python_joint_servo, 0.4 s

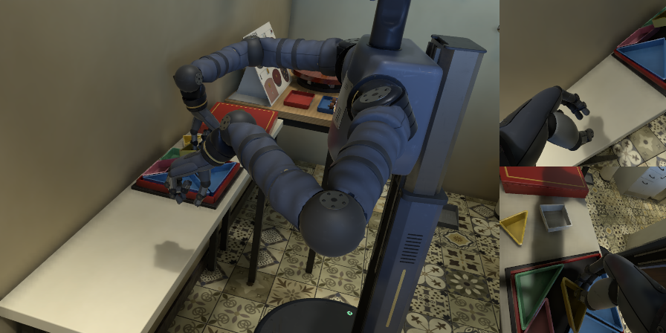R joints 82 29 -90 93 93 -103 -145, 487 -129 81, 26 15 -96, -82 -50 -30, 0, tips 15 39 124, 23 54 126, 6 54 126, -10 41 57, -21 41 52. L joints 59 70 -65 135 52 -69 52, 446 225 128, 0 0 -100, -97 25 0, 23, tips 15 -28 125, 24 -66 125, 6 -66 125, -9 -40 66, -21 -39 60. Torso joints 664. Base. Camera 297 1106 679, 2 -89 -46, -99 -8 9
right.servo_j([1.426, 0.500, -1.576, 1.632, 1.628, -1.795, -2.535])
right.gripper.move(0.000)
right.move_thumb(0.015, 0.039, 0.124)
right.move_index(0.023, 0.054, 0.126)
right.move_middle(0.006, 0.054, 0.126)
right.move_ring(-0.010, 0.041, 0.057)
right.move_little(-0.021, 0.041, 0.052)
left.servo_j([1.032, 1.223, -1.135, 2.349, 0.900, -1.213, 0.899])
left.gripper.move(0.023)
left.move_thumb(0.015, -0.028, 0.125)
left.move_index(0.024, -0.066, 0.125)
left.move_middle(0.006, -0.066, 0.125)
left.move_ring(-0.009, -0.040, 0.066)
left.move_little(-0.021, -0.039, 0.060)
torso.move(0.664)
base.move(0.000, 0.000, 0.000)

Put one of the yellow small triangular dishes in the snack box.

right.servo_j([1.430, 0.422, -1.567, 1.532, 1.602, -1.784, -2.588])
right.move_thumb(0.016, 0.050, 0.120)
right.move_index(0.023, 0.048, 0.123)
right.move_middle(0.006, 0.049, 0.123)
right.move_ring(-0.010, 0.043, 0.056)
right.move_little(-0.021, 0.041, 0.051)
left.move_ring(-0.010, -0.040, 0.066)
left.move_little(-0.021, -0.039, 0.059)
